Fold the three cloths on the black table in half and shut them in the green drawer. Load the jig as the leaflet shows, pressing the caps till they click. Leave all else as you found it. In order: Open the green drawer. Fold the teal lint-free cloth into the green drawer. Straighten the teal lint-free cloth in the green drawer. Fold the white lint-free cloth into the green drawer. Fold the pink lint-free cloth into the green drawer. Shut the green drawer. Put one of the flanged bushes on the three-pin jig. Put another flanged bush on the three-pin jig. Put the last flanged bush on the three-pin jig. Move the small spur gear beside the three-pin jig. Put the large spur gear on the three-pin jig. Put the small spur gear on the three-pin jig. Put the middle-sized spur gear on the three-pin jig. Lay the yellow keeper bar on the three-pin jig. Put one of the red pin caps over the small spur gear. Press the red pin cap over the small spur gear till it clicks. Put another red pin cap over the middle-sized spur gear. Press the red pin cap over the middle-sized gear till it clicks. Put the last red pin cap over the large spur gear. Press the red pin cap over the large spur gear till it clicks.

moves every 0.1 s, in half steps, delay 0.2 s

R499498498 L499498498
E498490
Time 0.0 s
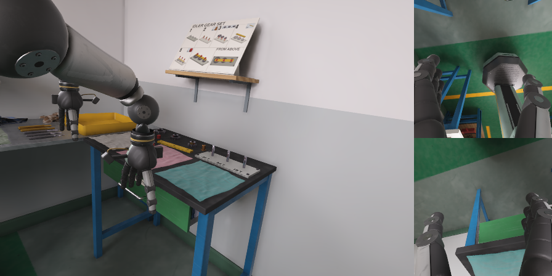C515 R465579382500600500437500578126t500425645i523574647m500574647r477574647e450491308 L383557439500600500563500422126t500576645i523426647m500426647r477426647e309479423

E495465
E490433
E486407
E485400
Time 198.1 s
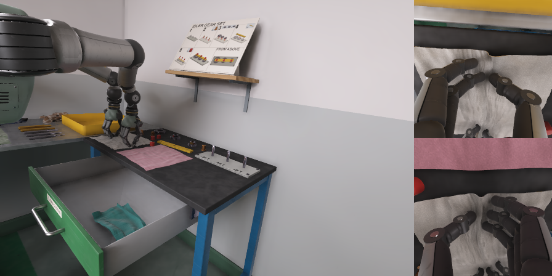C515 R412586514500600499437499423014t500481642i523520645m500512645r477503644e432483447 L377586542499600499564501577002t500518642i523484645m500498644r477472646e323481503

R502502499t500499503m500499502r500499502 Lt500496500i500503500r500512499
Rt500501502r500498501 Lt500496499i500503499m500504499
Rt500502501m500496501r500496501 Lt500496499i500503500m500504499r500513498
Rt500504501m500495500 Lt500495499i500503500m500505499
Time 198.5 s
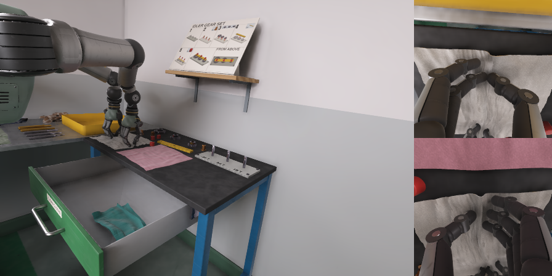C515 R412585514500600500437499423015t500480644i523522646m500513646r477504646e432483447 L377586542499600499564501577000t500515642i523488645m500500645r477475647e323481503

Rt500505500m500494500 Lr500511498
Rt500505500m500493499 Li500503499m500506498
Rt500506499m500496499 Lt500495498r500509498
Rt500506500m500498499 Lt500495499i500503500
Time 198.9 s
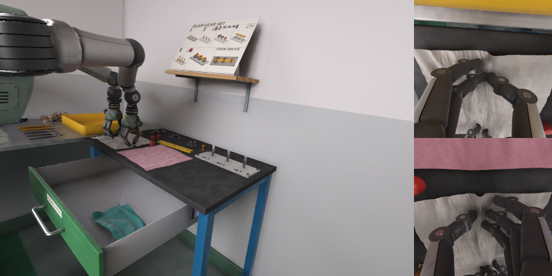C515 R412585514500600500437499423011t500483645i523524646m500511648r477502647e432483447 L377586542499600499564501577000t500514642i523491645m500501646r477481646e323481503

Rt500505500 Lt500494498i500502500r500504499
Rt500505500 Li500502500
R502504499t500505499 Lt500494498i500502500r500503500
Rt500506500
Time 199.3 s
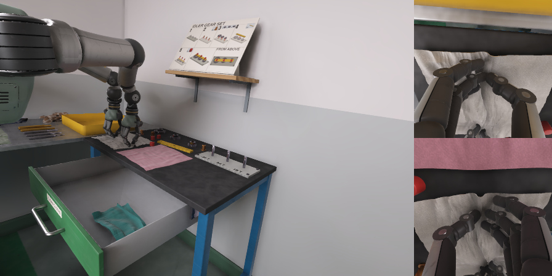C515 R412585514499600500437499423004t500488645i523524646m500509647r477502647e432483447 L378586542499600500564501577000t500512642i523493644m500500646r477489644e323481503

R501506497
Rt500505500 Lt500494498i500501500r500502500
Rt500504498i500499500m500497499r500496498
R500506496t500508496i500496499m500494498r500494497
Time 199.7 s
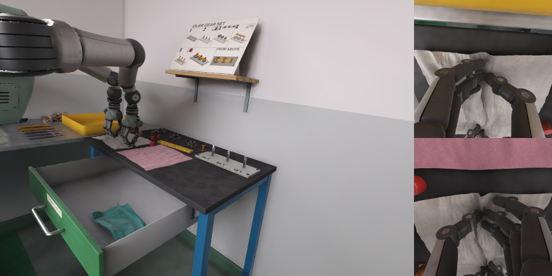C515 R412585514499600500437500423000t500491646i523524646m500510647r477503648e432483447 L378586542499600500564501577000t500512642i523495644m500500646r477490645e323481503

Rt500512494i500493499m500491497r500491496 Lr500502499
Rt500513494 Li500501499
hold
Rt500512494 Lt500494498i500501500
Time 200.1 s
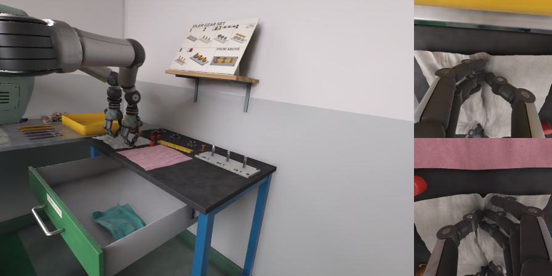C515 R412585514500600500437500423000t500493645i523519646m500510647r477499646e432483447 L378586542499600500564501577000t500512642i523495644m500500646r477491645e323481503

Rt500512494m500490497
R500506496 L499504498
hold
Ri500499500 Lt500493497r500502500
hold
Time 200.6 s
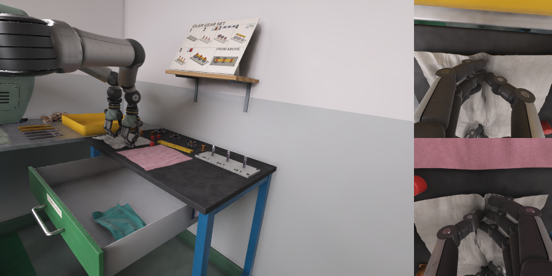C515 R412585514500600500437500423000t500493645i523517645m500510647r477497645e432483447 L378586542500600500564500577000t500512643i523496644m500499646r477491644e323481503

hold
R500504496t500508496i500502500m500494498r500501500 L499500498t500497499i500497501m500503499r500498501
R500500496t500489501i500513502m500511501r500518503 L499498498t500512502i500481503m500484502r500484502
R500498496t500472502i500524502m500523501r500540503 L499496498t500527503i500471504m500463502r500474503
R500496496t500465501i500525501m500529500r500544501 L498494496t500533502i500468502m500458500r500471502
R499494494t500466500i500519500m500529500r500537499 L498494496t500528500i500475500m500461498r500477500
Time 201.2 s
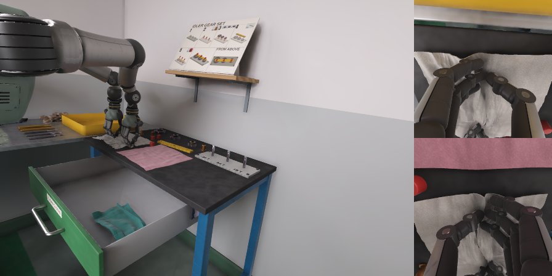C515 R413585514500600500437499423004t500491645i523522646m500512647r477505647e432483447 L378586542500600500564500577003t500515644i523488646m500495647r477485646e323481503

Rt500469496i500511499m500523497r500528496 L498494496t500517499i500480498m500470495r500484498
R501496497t500482497m500512498r500510498 Li500489499m500479496r500491499
Rt500494499m500504499r500502500 L501496497m500486497
R499496498t500501500r500497501 L501494497i500499500m500497500
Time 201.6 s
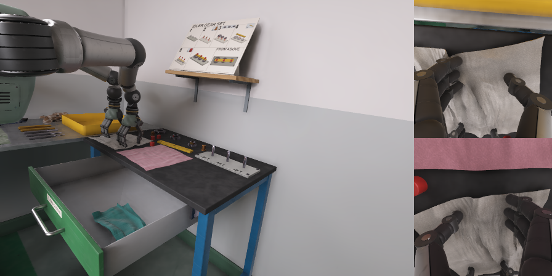C515 R412585514500600499437499423073t500454645i523544647m500544647r477547646e432482447 L378585542500600500564501577075t500545645i523457647m500452645r477457647e322480503

R500494496t500503501 Lm500506502
R500494496 L498494496m500510503
R501494497 L498494496m500509502
R499494498 L499494498m500507501
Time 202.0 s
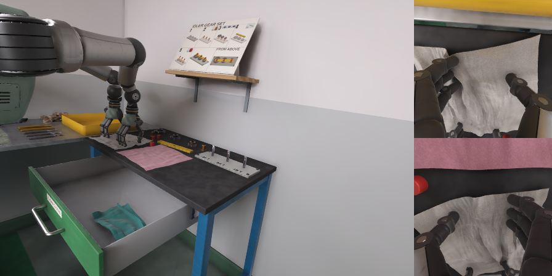C515 R412584514500600499437499423076t500452645i523546646m500546646r477546647e432482447 L378584542500600500564501577082t500547645i523455647m500447645r477455647e322480503

R501494497 L501494497m500505501
L501494497m500502501
R500496496500502500500 L501494497
R500494496 L499494498m500499500
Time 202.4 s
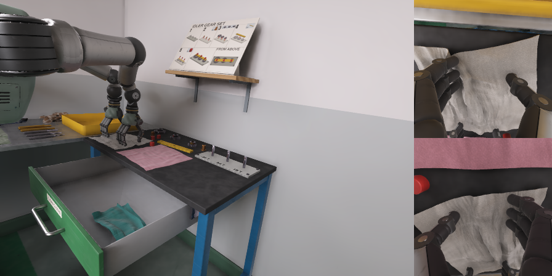C515 R412583514500600499437499423076t500452645i523546646m500546646r477546647e432481447 L378583542500600500564501577074t500547645i523455647m500455647r477455647e322479503

R501494497 L499494498
R501494497 L499494498
L501494497
R500496496 L501494497498500501500
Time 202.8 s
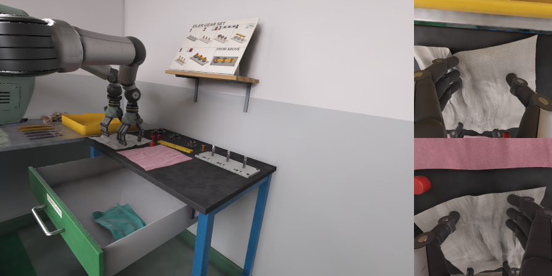C515 R412582514500600499436499423076t500452645i523546646m500546646r477546647e432481447 L378582542500600500564501577075t500547645i523455647m500455647r477455647e322479503

R500494496 L500494496
L498494496
R500496496 L499494498
R500496496 L499494498
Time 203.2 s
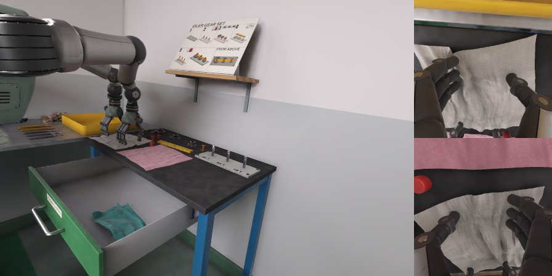C515 R412581514500600499436499423076t500452645i523546646m500546646r477546647e433480447 L378581542499600499564502577075t500547645i523455647m500454647r477455647e322479503

R501494497
L501496497
hold
hold
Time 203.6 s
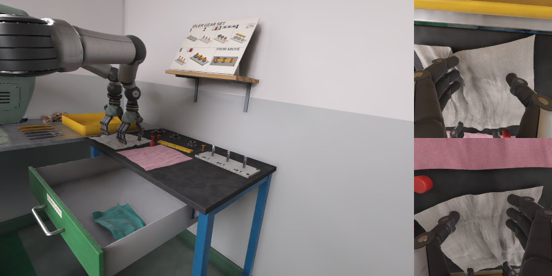C515 R412581514500600499436499423076t500452645i523546646m500546646r477546647e433480447 L378581543499600499564501577075t500547645i523455647m500454647r477455647e322478503

hold
R498498496t500496500i500504500m500504500r500504500 L498492496t500496500i500503500m500503500r500503500
R497498499498498501500t500494500i500506500m500506500r500506500 L498486496t500497500i500501500m500501500r500501500
R497498499500496500500i500506500m500506500 L500480496t500487500i500507500m500506500r500507500
R497498499501494502500 L500478496t500498500i500502500m500502500r500502500
R498498501501494502500 L497484495500496500500t500494500i500504500m500504500r500504500
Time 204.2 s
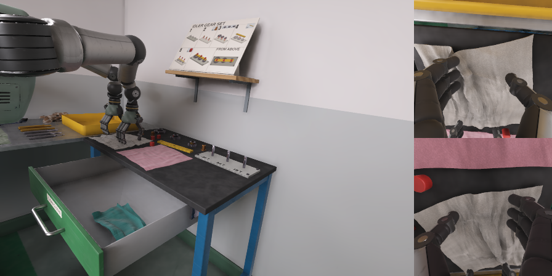C515 R412581514500600499436499423081t500450645i523548646m500548646r477549647e432480447 L378579543499600499564501577072t500545645i523456647m500456647r477456647e322477503

R499498503500494500500 L496492491502492499500t500503500i500500499m500501500r500501500
R496498502500494500500 L492498484502490499500i500500499
R496498500500492500500 L490498478500490500500i500499500
R497498499502492499500 L489498476500490500500
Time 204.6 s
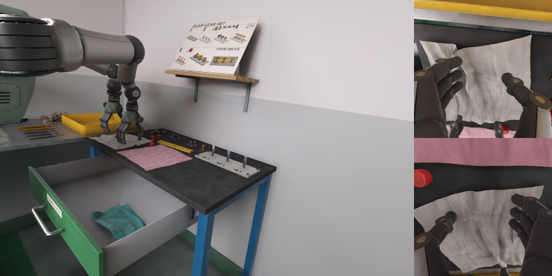C515 R412581515499600499440499420087t500447645i523552646m500552646r477551647e431480447 L377576542499600499561501579063t500540645i523460647m500459647r477459647e320476503

R499498498502494499500 L490498478502490499500
R501498497500494500500 L492500484500492500500
R499500498500494500500 L496502491500494500500
R499502498500496500500 L499512494
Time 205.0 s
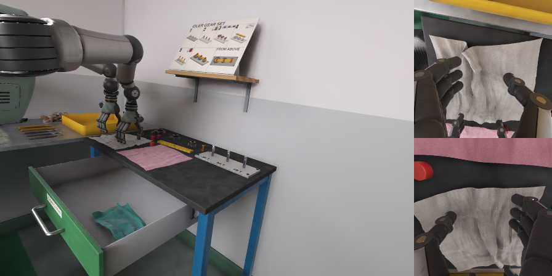C515 R411580516500600499444499417087t500447645i523552646m500552646r477552647e430480447 L375576538500600500555500584066t500542645i523458646m500459647r477459647e315475504

R501504497500496500500 L500520496
R501510497 L501524497
R500514496 L501526497
R500512496 L501522497
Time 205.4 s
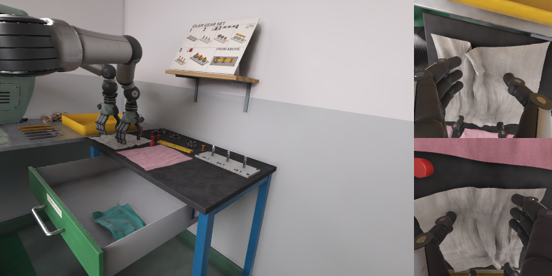C515 R411581516500600499448499415087t500447645i523552646m500552646r477552647e429480448 L374579537500600500553500585066t500543645i523458647m500459647r477459647e314477504

R501508497 L501514497
L501506497
R500500496
hold
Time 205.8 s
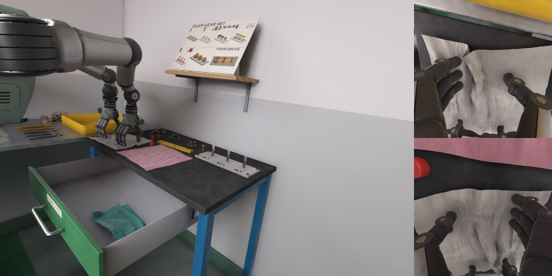C515 R411584516500600499448499415087t500447645i523552646m500552646r477552647e428482448 L375584537500600500553500585066t500543645i523458647m500459647r477459647e315480505

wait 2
R501500497 L499500498
R501502497 L499502498
R500504496 L501504497
R500504496 L501504497
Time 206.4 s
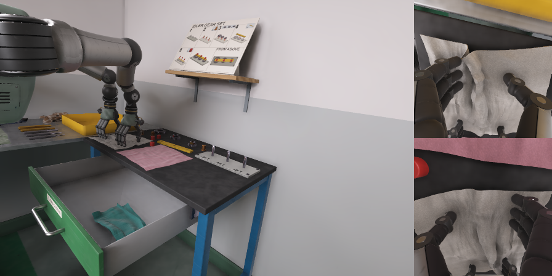C515 R411584516500600499448499415087t500447645i523552646m500552646r477552647e428483448 L374585537500600500553500585066t500543645i523458647m500459647r477459647e315480505

R502504495 L500504496
R501504497 L500504496
R501506497 Lr500499500
Rt500499500 L501504497
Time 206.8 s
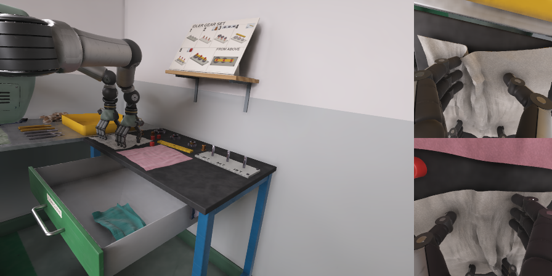C515 R411585516500600499448499415087t500447645i523552646m500552646r477552647e428483448 L374586537500600500553500585066t500543645i523458647m500459647r477460647e315481505

Lm500499500
L501506497
R500504496 Li500501500r500498500
L501504497m500499500
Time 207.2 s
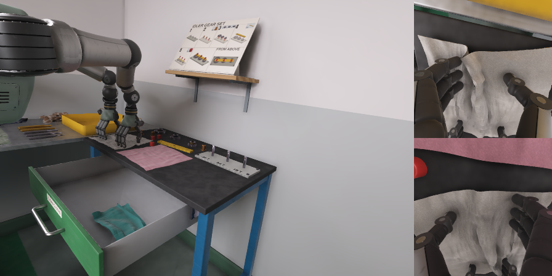C515 R411585516500600499448499415087t500447645i523552646m500552646r477552647e428483448 L374586537500600499553500585065t500543645i523459647m500460647r477460647e316481505

Rt500499500
Ri500500501
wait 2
Rt500501500m500499500 L501502497500498500500r500497500
Rt500509500i500496500m500495500r500495500
Rt500520499i500490500m500489500r500490500 L501504497499500503500m500498500
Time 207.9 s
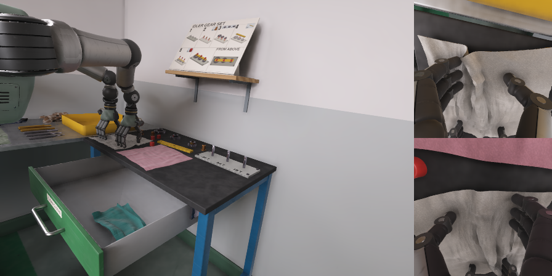C515 R411585516500600499448499415088t500447645i523552647m500552646r477552647e428483448 L374586537500600499553501585066t500543645i523459646m500459646r477460646e316481505

Rt500532497i500483500m500484500r500484500
R500504496t500533495i500481499m500484499r500484499 L498504496500500500500m500499500r500500501
Rt500527495i500483499m500487499r500486499 Lm500501500r500501500
Rt500521494i500478497m500484497r500483497 Lr500501500
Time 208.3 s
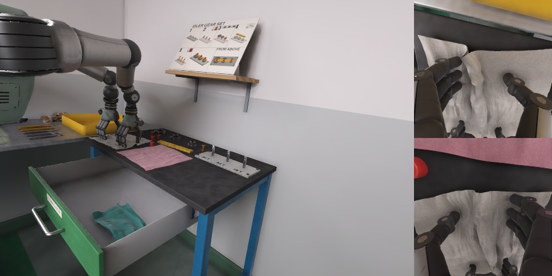C515 R411585516500600499448499415068t500457645i523547647m500543646r477544647e428483448 L375586537499600499552502585066t500542645i523459647m500458646r477457646e317481504

Rt500487503i500493500m500501501r500499501 Li500499500
Rt500479504i500500501m500508501r500507501
R501498497500500500500t500474505i500509502m500515502r500514502 L501498497500500500500
Rt500481502i500512501m500513501r500516501
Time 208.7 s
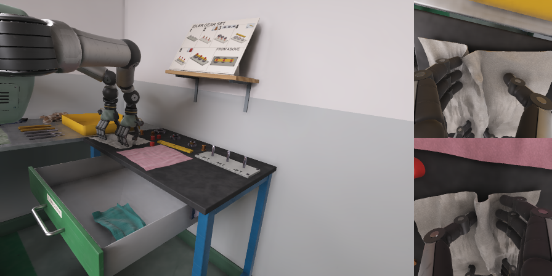C515 R410586515500600498448498415027t500482640i523533646m500527645r477528645e428484448 L374586537499600499552501585067t500543645i523460646m500459646r477458646e317481505

Rt500483501i500512500r500511500
Rt500484501i500509500m500504500r500505500
Rt500486500i500503500r500501500
Rt500488500i500498500r500499500
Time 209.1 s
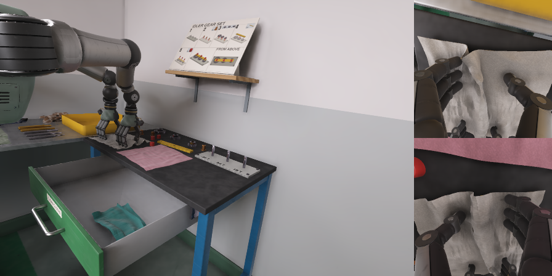C515 R410585515500600498448498415064t500461645i523543647m500542647r477543647e428483448 L375586537500600499552501585067t500543645i523459646m500459646r477459646e316481505

hold
hold
hold
Rt500497500i500498500
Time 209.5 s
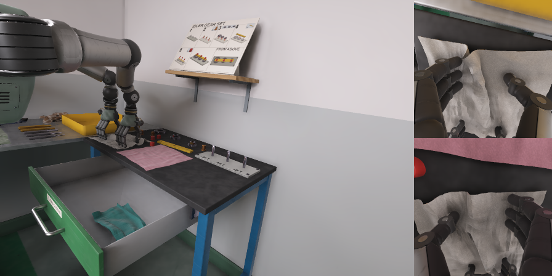C515 R410585515500600499448499415075t500451645i523546647m500544647r477544647e428483448 L375586537499600499552501585067t500543645i523459646m500459646r477459646e316481505

Rt500499500
hold
Rt500501500 L499500498
R501504497t500502500 L499502498
Ri500498500 L501504497
Rt500503500i500497499 L501506497
Rt500504500 Lt500499500i500501500
Lt500492500i500504500m500504500r500504500
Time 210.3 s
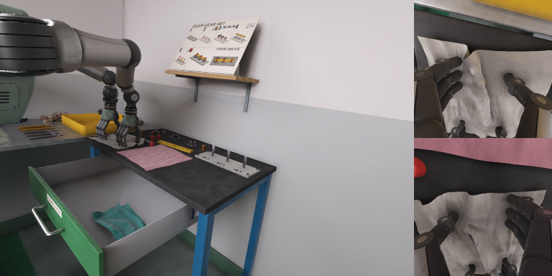C515 R410585516500600499448499415076t500450645i523545647m500544647r477544647e428483448 L375586537500600499552501585067t500543645i523459646m500459646r477458646e316481505

Rt500505500 L499504498t500485499i500508500m500508500r500508500
R500506496t500506500i500501501r500498500 Lt500481497i500510499m500510499r500510499
Rm500499500 Li500509499m500509499r500509499
R500504496t500506500 Lt500490498i500508499m500508499r500507499
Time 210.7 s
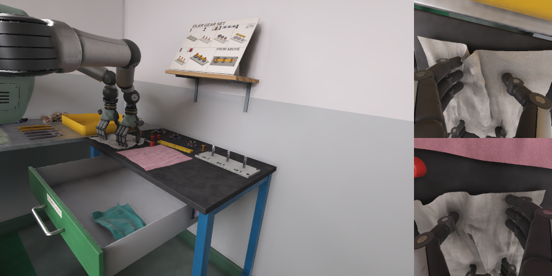C515 R410585516500600499448499415076t500451645i523542646m500545647r477545647e428484449 L375586537500600499552501585058t500538645i523462646m500462646r477462646e316481505

Rt500506500i500502500 Lt500497500i500507500m500507500r500506500
Lt500501501
Rt500505500r500498500 Lt500502502r500503501
Ri500502500m500498500 L503504501t500503501
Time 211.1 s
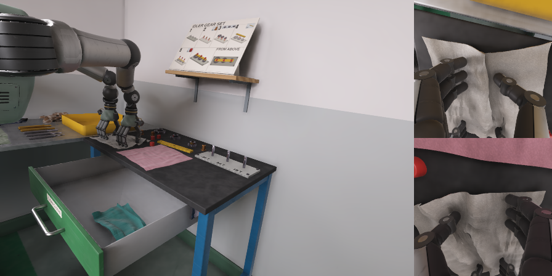C515 R410585516500600499448499415073t500454645i523542647m500544647r477544647e427484449 L374586536499600498552502585041t500526643i523467646m500467646r477468646e317481505

Lt500503501
R500506496r500497500 L502504499t500503501r500503500
Ri500503500
Lt500503501
R500504496
L502502499r500502500
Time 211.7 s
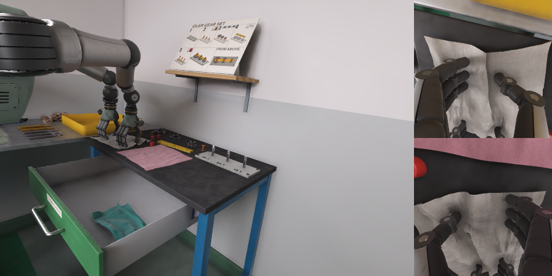C515 R410585516500600499448499415071t500455645i523543646m500544647r477544647e427484449 L374586536499600498552502585039t500527644i523471646m500471646r477469646e317481505

hold
Rm500498500 Lt500503501
Rt500503501 L502504499
hold
Rt500502501i500501501
hold
R499506494
Rt500501500r500500499
Rm500501500r500501500 L502502499
R500504496r500502500
Ri500500499 L502504499
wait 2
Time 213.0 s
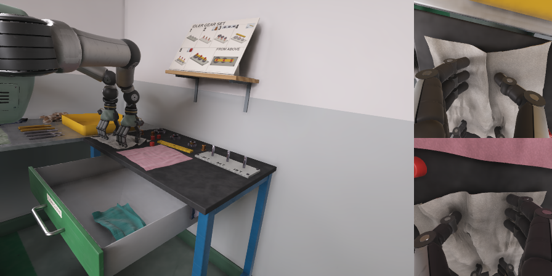C515 R410585516500600499448499415070t500456645i523544647m500543647r477543646e427484449 L374586536499600499553502585039t500527644i523471646m500471646r477469646e316481505

R500506496t500500499
hold
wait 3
L502502499
hold
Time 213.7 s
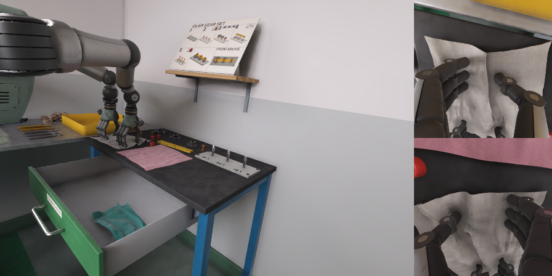C515 R410585516500600499448499415071t500455644i523544646m500543646r477543646e427484449 L374586536499600499553502585039t500527644i523471646m500471646r477469646e316481505

Rt500500501 L502504499
Rr500501500
hold
R500504496t500499501
Ri500499501
Rr500502501
Rm500501500r500501500
hold
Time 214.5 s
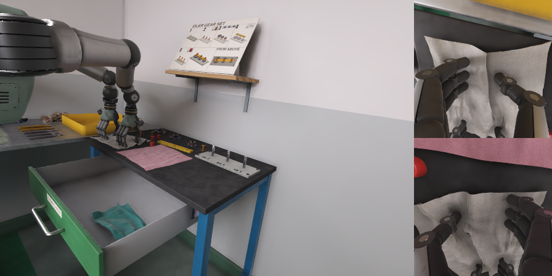C515 R410585516500600499448499415071t500455645i523544647m500544647r477544647e428484449 L374586536499600499552501585039t500527644i523471646m500471646r477469646e316481505

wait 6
Lt500504501i500500501m500499500
Lt500507501i500496500m500496500r500498500
Rt500498500 Lt500511501i500493500m500493500r500495500
Ri500500499 L502502499t500512501i500492500m500492500r500494500
R502504495 Lt500512501i500492500r500494500
Lt500512501i500494501m500497501r500494501
Lt500511501
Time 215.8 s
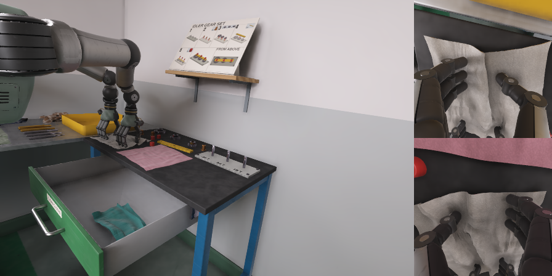C515 R410585516500600499448499415071t500455645i523544647m500544647r477544646e427484449 L374586537499600499552501585045t500530644i523468646m500467646r477467646e316481505

Ri500500501 Lt500511501r500496501
L499504498
Li500499500
Lt500503500m500501500r500499500
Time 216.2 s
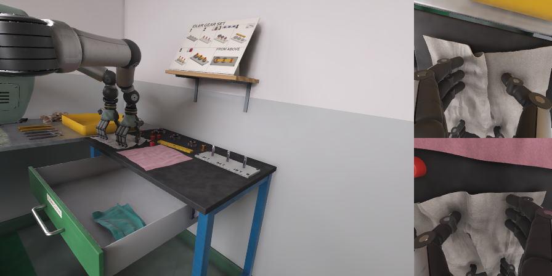C515 R410585516500600499448499415072t500455645i523544646m500544647r477544646e428483448 L375586537500600499552501585060t500540645i523462647m500462647r477462647e316481505

Lt500494500i500503500m500503500r500503500
R500506496 Lt500487498i500506499m500506499r500506499
Lt500482497i500508499m500509499r500509499
Rt500499499 Lt500486498i500508499
R503504497 L501504497t500492500i500506500m500507500r500507500
